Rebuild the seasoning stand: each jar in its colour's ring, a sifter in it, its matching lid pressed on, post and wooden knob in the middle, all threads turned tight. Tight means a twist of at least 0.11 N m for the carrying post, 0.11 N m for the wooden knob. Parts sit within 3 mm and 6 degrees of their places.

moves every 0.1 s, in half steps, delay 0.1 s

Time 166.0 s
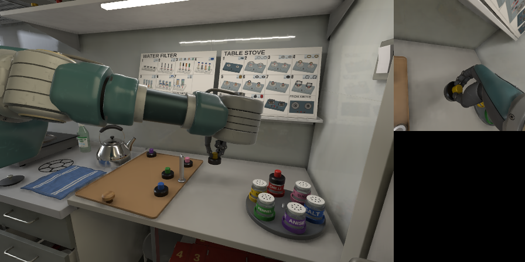C516 R528577435500600501592500540016t515532624i524562625m506563625r489543556l478542551e524520343

R581488418498524500500
R579488420498526498500
R579488420500526498500
R579492420500524500500
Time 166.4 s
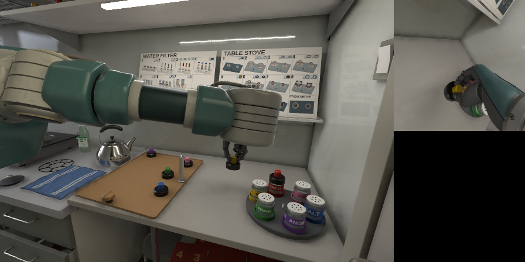C516 R542576421500600500597500526016t515532624i524562625m506563625r489543556l478542551e525517333

R581496420500522500500
R576502423500518500500
R555512443500510498500
R533518464
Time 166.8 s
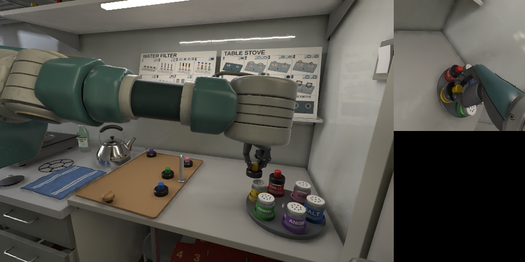C516 R558576405500600500599500512016t515532624i524562625m506563625r489543556l478542551e525512321

R511516485t502519494i498491497
R503504493500502500500
hold
R498498498
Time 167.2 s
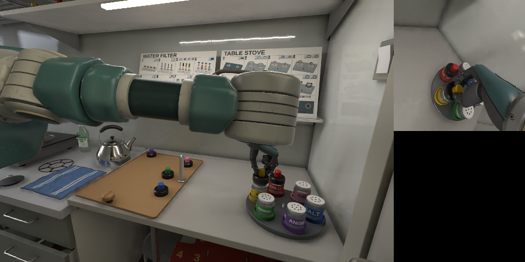C516 R561578402500600500599500511016t515532624i524562625m506563625r489543556l478542551e525511318

hold
R494502499
R492506500
R492516500
R496526501
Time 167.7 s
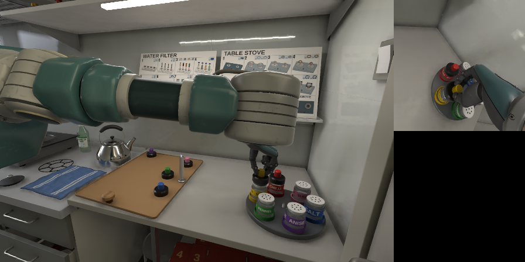C516 R560579402500600500599500511016t515532624i524562625m506563625r489543556l478542551e525512318

R498532500
R498530498
R495528497
R495528497
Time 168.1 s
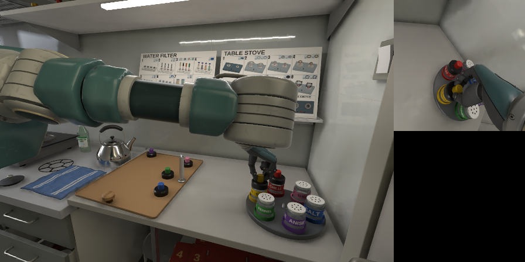C516 R560585402500600500599500511016t515532624i524562625m506563624r489543556l478542551e525513319

R498532498
Rt503520493
hold
hold
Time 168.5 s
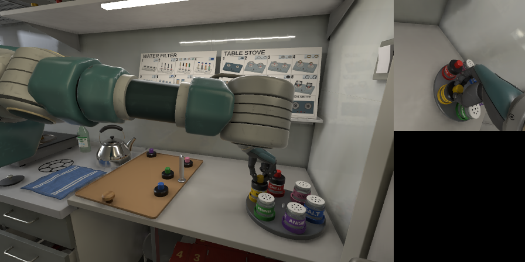C516 R560585402501600501599499510016t515532624i524562625m506563624r489543556l478542551e525514320

R496520499t501511497i499495499m500496499
R496510499t500501500i500501500m500500501
R496502499t500499500m500501500
R496492499t500498500i500502500m500502500
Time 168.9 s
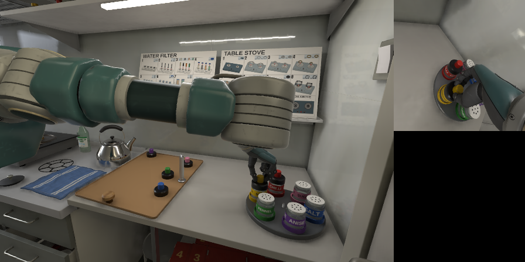C516 R560585402500600500599500511018t514530624i524562625m506564625r489543556l478542551e525513319

R496476503t500498500i500502500
R497460513500498500500t500498500i500503500m500503500e503486505
R497454542500492500500t500493500i500507500m500507500r500500503l500499502e503494524
R497462572500486498500t501493500i500507500r500499504l501498505
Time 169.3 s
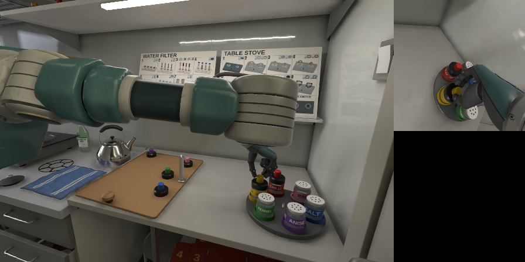C516 R560581404500600500599500512024t514528624i524565625m506567624r489543556l478542551e525512320

R483486595500482500500t501495500r500498507l500499504
R469504605500480500500m500501500
R445514597500476500500m500500501r500501503l500500502
R429514589502476498500r500500502
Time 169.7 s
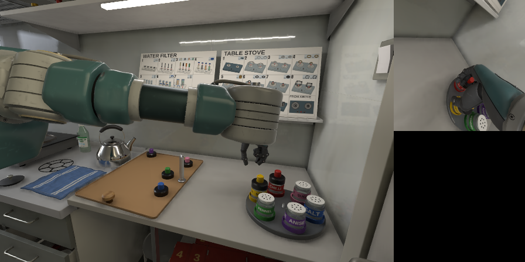C516 R557579423499600499597501524035t515522624i524571625m506572624r490541563l478540556e525516332

R416512579502476498500r500500502l501500502
R409514574502476500500
R407514571500476500500r500500501l501500502
R404516569500476500500r500499501e482518559
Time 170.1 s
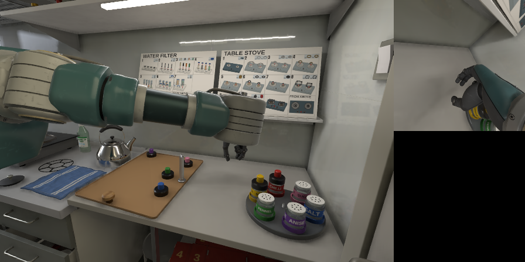C516 R541582440500600500591500540035t515521624i524572625m506572625r490541565l478540558e523521345

R406516569500478500500e478516562
R406514569502478500500l500499501e476516562
R406514569502476500500e472520563
R404514569500476500500e468520562
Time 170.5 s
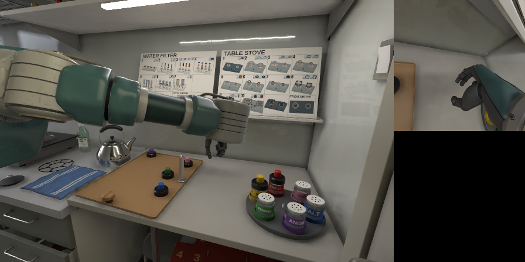C516 R523585454500600500584500554035t515521624i524572625m506572625r490540566l478539560e519524357

R406516569500476500500e463518567
R406518567500476500500e460518564
R408518566502478500500e456518564
R413522563502482500500e452518563
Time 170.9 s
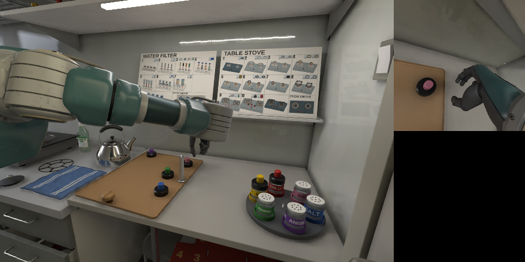C516 R502589470500600500572500569035t515521624i524572625m506572625r490540566l478539560e510529374

R432526547500490500500
R457526529500496500500
R480516510
hold
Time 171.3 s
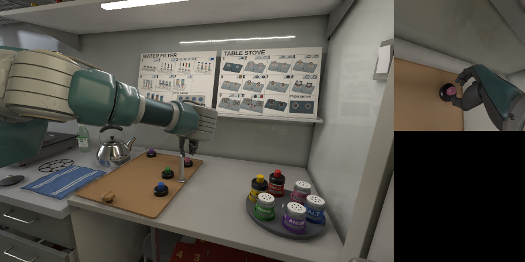C516 R493594478500600500569500572035t515521624i524572625m506572625r490540566l478539560e504531381

R498498498
hold
hold
R498518500t500504501i500496501m500495500
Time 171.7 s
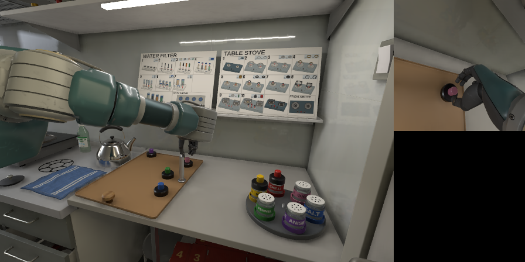C516 R492594478500600500569500572035t515521624i524572625m506572625r490540566l478539560e504532382

R498534500
R498536498t500505500i500495500m500495500
R498522498t500506500i500493500m500495500
Rt500506500i500493500m500495500
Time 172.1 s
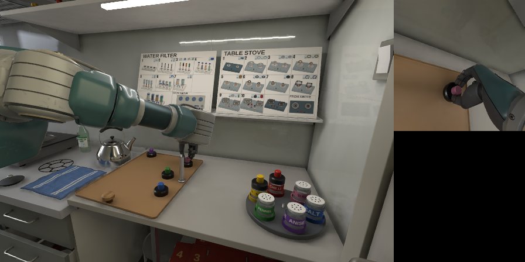C516 R492600478500600500569500572026t515526625i524567626m506566625r490540566l478539560e502534382

Rt500505500i500494500m500495500
Rt500500499i500495500m500497500
Rt500509497i499495498m500496498r500500499l501500499
Rt501518495i498492497m500493497r500500497l501500497
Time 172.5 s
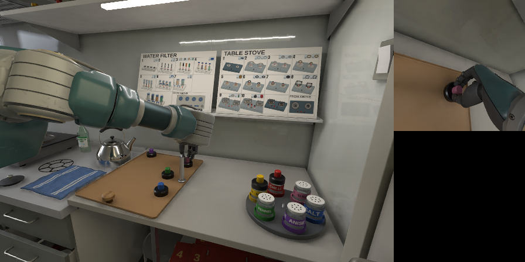C516 R492600478500600500569500572018t515528624i524560626m506562626r490540566l479539560e502535382

Rt502524492i498490496m500491496
R500490498r500500497l501500497
R505480493i498489496m499490495r500500497l501501497
R521458481500502500500
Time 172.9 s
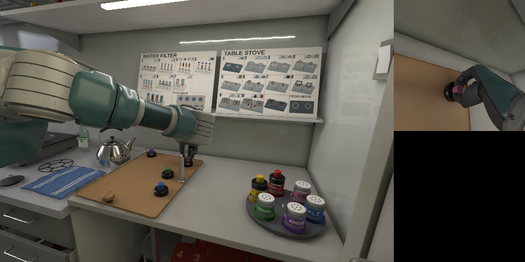C516 R493600478500600500569500572016t515531624i524560626m506562625r490540563l479539556e502535382

R540444467500506500500t503521493r500500497l500500498
R563442452500510500500m500490496l500500498e547468451
R577454439500514500500r500501497l500500498e549468443
R586462435500518500500
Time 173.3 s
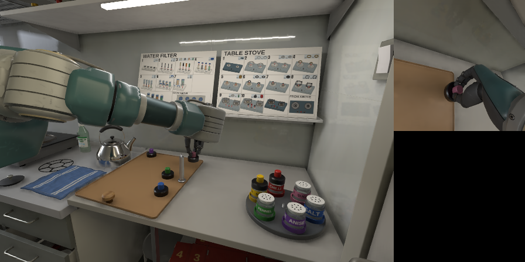C516 R505589469500600500573499568015t515531624i524560626m506562625r490540559l479540553e511528372

R588468432500518500500r500501498l500501498
R588470432498518500500
R588472432498518500500
R588472432500518500500r500502499l500501499
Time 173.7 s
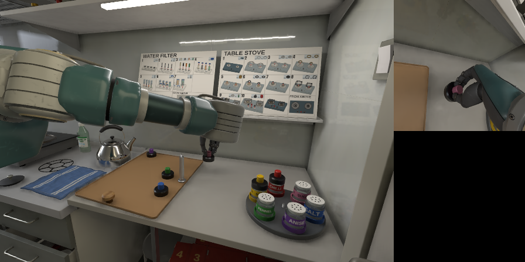C516 R520583457500600500581500559015t515531624i524560626m506562625r490541557l478541551e517525362

R590472432500518500500e526474439
R588472432500518500500e522474440
R588470432500520500500e519472443
R588474430500520500500
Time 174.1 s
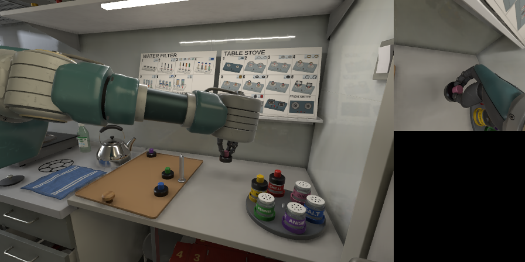C516 R539578443500600500587500549015t515531624i524560626m506562625r490542556l478542551e523521349

R590474432500518498500
R590478432500518498500
R590478432500518498500
R590480432500518500500
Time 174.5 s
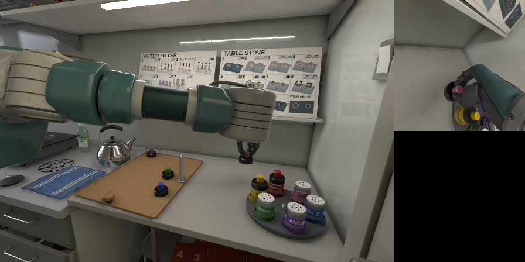C516 R559573428500600500594500535015t515531624i524560626m506562625r490542556l478542550e525516336

R590480432500518500500
R590482432500518500500
R589482430500518498500
R589486430500518498500
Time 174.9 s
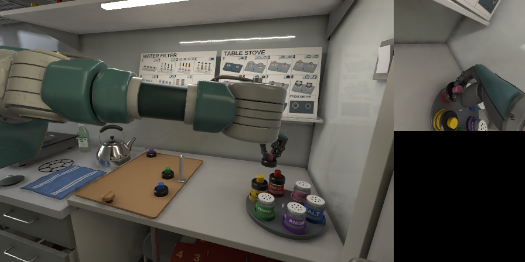C516 R578570414500600500597500523015t515531624i524560626m506562625r490542556l478542550e526513329

R590494432500518498500
R583514438500516500500
R570534444500512500500e502502508
R543546462
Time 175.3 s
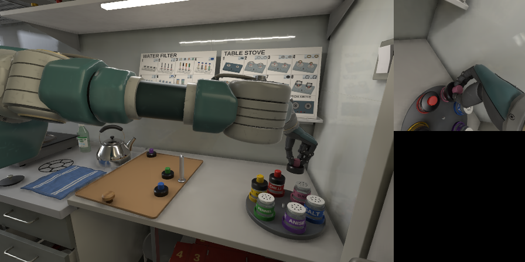C516 R593571403500600500599500514015t515531624i524560626m506562625r490542556l478542550e526513327

R519540482500504498500
R501526496
hold
hold
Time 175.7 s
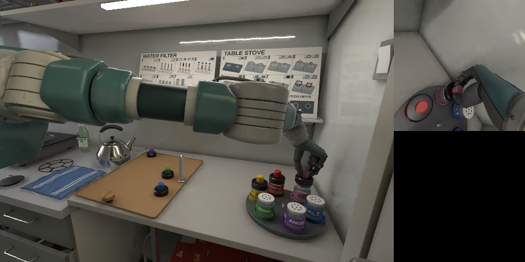C516 R598578399500600500599500511015t515531624i524560626m506562625r490542556l478542550e526514328

hold
R496510499
R496522499
R496528499
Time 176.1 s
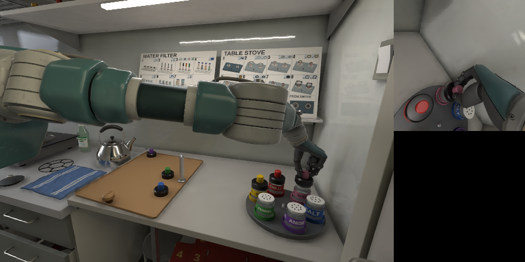C516 R598581399500600500599500511015t515531624i524560626m506562625r490542556l478542550e526515329

R496526499
R496524499
R496522499
R496522499
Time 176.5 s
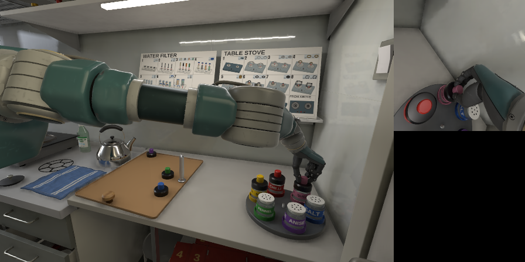C516 R598585399500600500599500511015t515531624i524560625m506562625r490542556l478542550e525516329

R498528498
R498528498
hold
R496526499
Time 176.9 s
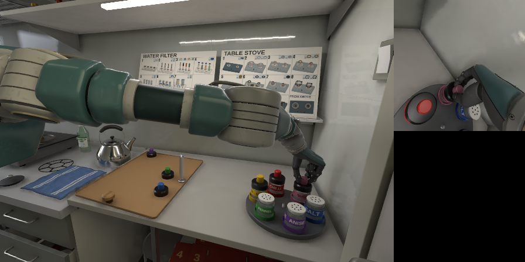C516 R598585399501600501599499511015t515531624i524560625m506561625r490542556l478542550e525517331

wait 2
R496518499t501511497i499495498m500495498
R496510499t499500500i500499500m500499500
R496502499t500499500i500501500m500501500
R494492499t500499500i500502500m500502500
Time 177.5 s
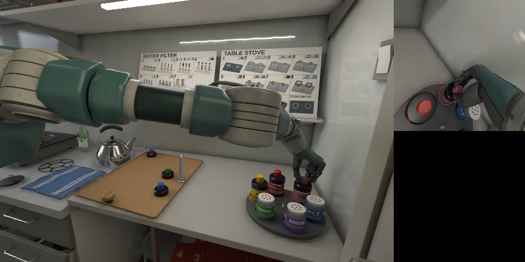C516 R598585399500600500599500511017t515529624i524560625m506562625r490542556l478542550e525517330

R494474499t500499500i500503500m500502500
R492454500t500498500i500503500m500503500
R480426504t500492500i500509500m500508500r500500503l500499503
R466410513t500493500r500499504
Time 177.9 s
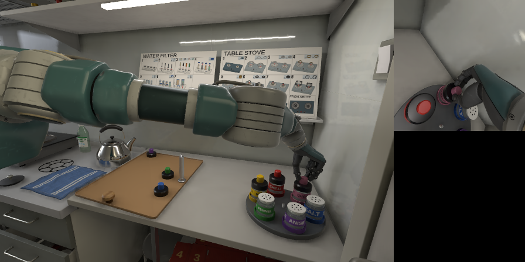C516 R598580399500600500599500511023t515527624i524564625m506565625r490542556l478542551e526514328

R442416526500502500500t500496500i500506500r500497504l501498506
R422438537500504500500r500499505l501499503
R406468546500504500500m501500500r500499504
R398492550500504502500r500501503l500500502
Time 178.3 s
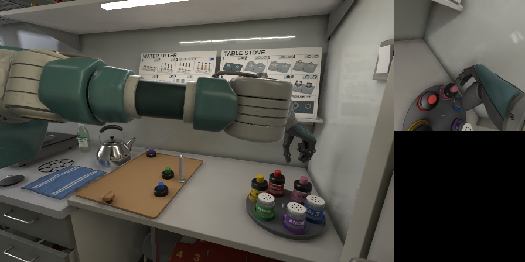C516 R586565405501600500600499509036t514521624i524572625m506572625r490540562l479540556e526512327

R397508552500504502500r500500502e500506531
R396514551500504500500r500500502e500508537
R396516551500504500500l500500502e498510539
R396518549
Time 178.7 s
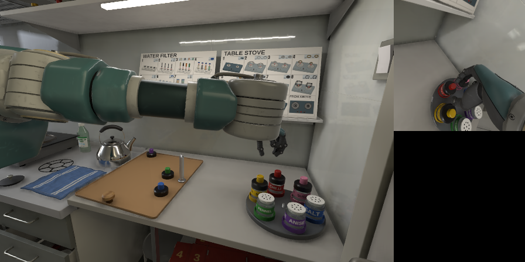C516 R566567416501600500600499506036t514521624i524572625m507572625r491540565l478539558e526513333

R396516551500504502500
R396514549
R396514551500504500500
R398516550
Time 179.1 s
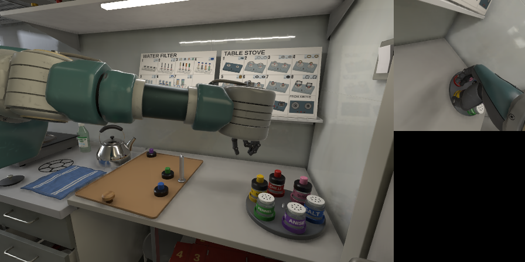C516 R545570427500600500600500504036t514521624i524572625m507572625r490540566l478539559e524517343

R396516551498504500500e480520572
R398516548498504500500e476520572
R398514550500504500500e471518578
R398516548500504500500
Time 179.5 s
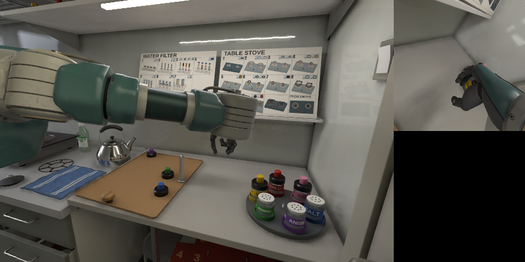C516 R528573436500600500600500501036t514521624i524572625m507572625r490540566l478539559e521521355

R398514550500504500500
R396516549500504500500
R396516549
R395516547500504500500e446518573
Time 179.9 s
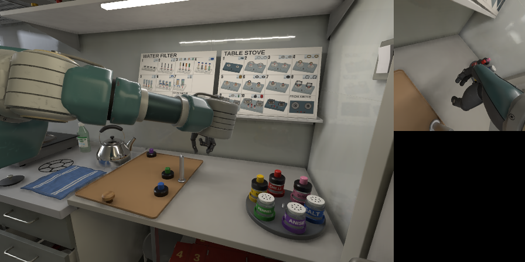C516 R508576447500600500600500499036t514521624i524572625m507572625r490540566l478539559e514526370

R394514539e443512571
R391514527500504500500e447496566
R398514501e463480549
R409516476500504500500e477468536
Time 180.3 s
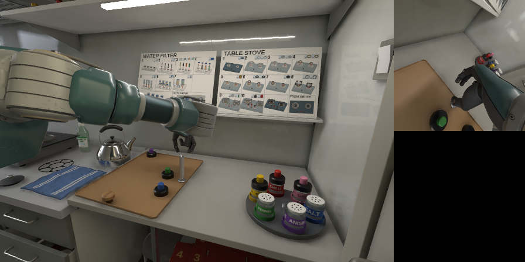C516 R487580455500600500600500496036t514521624i524572625m507572625r490540566l478539559e503528385

R432536459e490476519
R451558461e490500510
R474562475500502502500e492518502
R487550488
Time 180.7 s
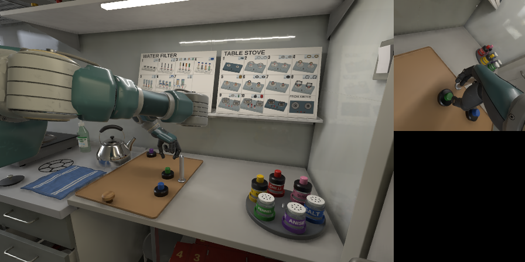C516 R472587450501600500600499495036t514521624i524572625m507572625r490540566l478539559e499524390

R495526497500500500500
R497510496
hold
hold
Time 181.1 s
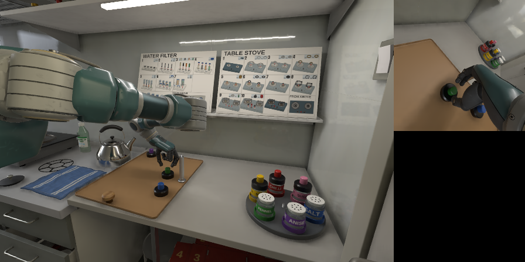C516 R471594448500600500600500494036t514521624i524572625m507572625r490540566l478539559e498527390

hold
R498498500
R498500500t501503500i500497500m500498500
R498518500t501505500i500495500m500496500
R498534500t500505500i500495500m500496500
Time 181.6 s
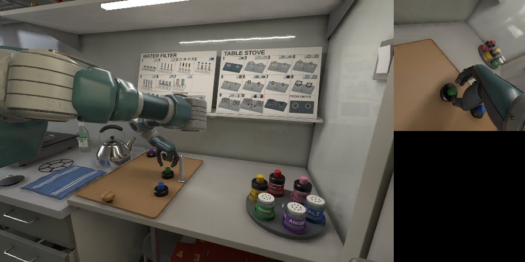C516 R471594448500600500600500494034t515522624i524571625m507571625r490540566l478539559e498527390

R498536500t500504500i500495500m500496500
R498522500t500504500i500495500m500496500
R500510498t500504500i500495500m500496500
Rt500504500i500495500m500496500
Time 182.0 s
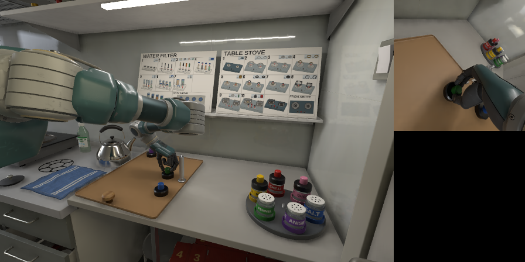C516 R471600449500600500600500494023t515527624i524564625m507566625r490540566l478539559e497530390

Rt500499500i500499500m500496500
Rt500503499i499498499m500499499
Rt501512497i499495498m499497498r500500498l501500499
Rt502520494i498491497m499494497r500500497l501500497
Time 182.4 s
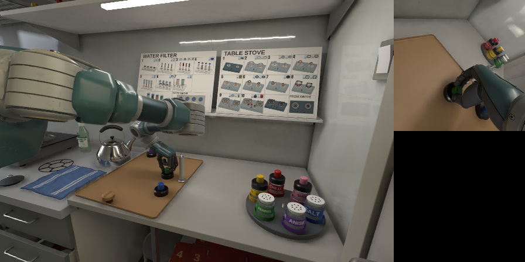C516 R471600449500600500600500494019t515528624i524561625m507562625r490540566l478539559e497531390

R496492499m499493497
R494480493i498490497m500492497r500500497l501500497
R489458478500502500500r500500497
R483444457500504500500t501518494l500500498e521464494
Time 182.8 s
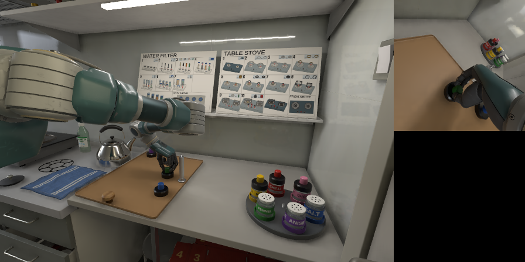C516 R471599449500600500600500494016t515531624i523561625m506563624r491540562l479539556e497530389

R471444430500508500500m500492497r499500497l500500498e524444497
R469454411500512500500t501519493i499489496m500491496l500500498e524432497
R484464397500514500500r500501497l500501498e526434488
R509470398498514500500r500501498l500501498e537426474
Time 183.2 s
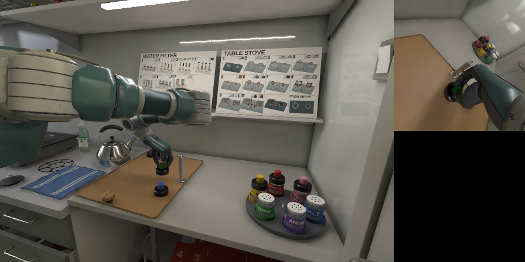C516 R466588434500600501599500488016t515531624i524561625m506563624r490540559l479540553e503517387

R544476407498514500500e547436453
R569476422498514500500t502519494m499491497r500501499l500501499e557454431
R589478436498516500500e559474414
R597480447498514500500e557480404
